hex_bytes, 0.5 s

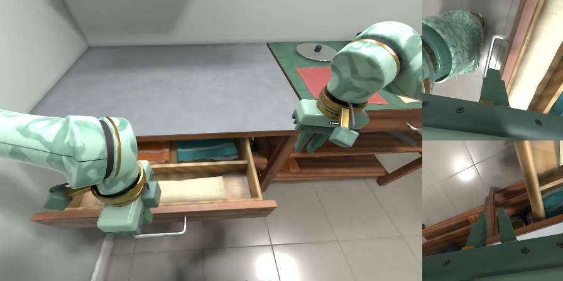R 227 326 235, 0 100 0, -99 0 13, 18. L -134 368 86, -1 99 -12, -5 12 99, 0. Base. Head -3 52. Camera 1157, 0 79 62, 100 0 0

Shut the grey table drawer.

800800800800800800D5276D7A095C8787F2804FFF800800800800800
